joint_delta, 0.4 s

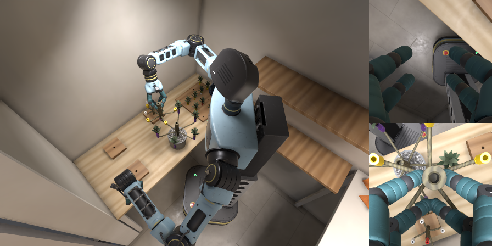R joints 86 63 -76 116 115 -90 24, 379 -167 387, -21 36 -91, 86 52 0, 13, tips 19 -12 130, 19 17 131, -19 5 127, -19 -5 127. L joints 31 49 -41 110 56 -99 132, 430 244 194, 0 0 -100, 0 -100 0, 39, tips 19 27 131, 19 -28 131, -19 -28 131, -19 28 131. Torso joints 772. Base. Camera 180 474 1201, 5 -55 -83, -99 -11 1

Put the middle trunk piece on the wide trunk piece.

R489560483623522485390487t500529483i500454464m500467473r500534472 L501500500500500500500501t500500500i500500501m500500501r500500500 B500500500
